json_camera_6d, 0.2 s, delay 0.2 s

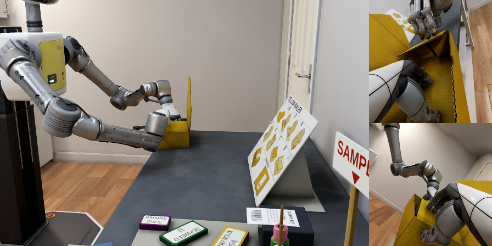R -100 28 1566, 5 57 82, 5 -82 57, 48, tips 13 18 134, 25 83 135, 6 83 135, -11 84 131. L -68 55 1727, 1 97 26, -51 -21 84, 62, tips 13 -14 133, 24 -91 135, 7 -92 135, -11 -93 131. Base. Camera 1275, -1 -97 -26
{"right": {"position": [-0.100, 0.028, 1.566], "rotation": [-0.997, -0.013, 0.074, 0.053, -0.821, 0.569], "gripper": 0.048, "thumb": [0.013, 0.018, 0.134], "index": [0.025, 0.083, 0.135], "middle": [0.006, 0.083, 0.135], "ring": [-0.011, 0.084, 0.131]}, "left": {"position": [-0.068, 0.055, 1.727], "rotation": [-0.862, 0.139, -0.487, -0.506, -0.215, 0.835], "gripper": 0.062, "thumb": [0.013, -0.014, 0.133], "index": [0.024, -0.091, 0.135], "middle": [0.007, -0.092, 0.135], "ring": [-0.011, -0.093, 0.131]}, "base": [0.000, 0.000, 0.000]}

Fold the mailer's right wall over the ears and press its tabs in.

{"right": {"position": [-0.099, 0.054, 1.580], "rotation": [-0.997, -0.013, 0.080, 0.072, -0.614, 0.786], "gripper": 0.049, "thumb": [0.013, 0.018, 0.134], "index": [0.025, 0.083, 0.135], "middle": [0.006, 0.083, 0.136], "ring": [-0.011, 0.084, 0.131]}, "left": {"position": [-0.069, 0.045, 1.725], "rotation": [-0.862, 0.134, -0.489, -0.507, -0.217, 0.834], "gripper": 0.063, "thumb": [0.012, -0.013, 0.134], "index": [0.025, -0.089, 0.135], "middle": [0.007, -0.090, 0.135], "ring": [-0.011, -0.092, 0.131]}, "base": [0.000, 0.000, 0.000]}
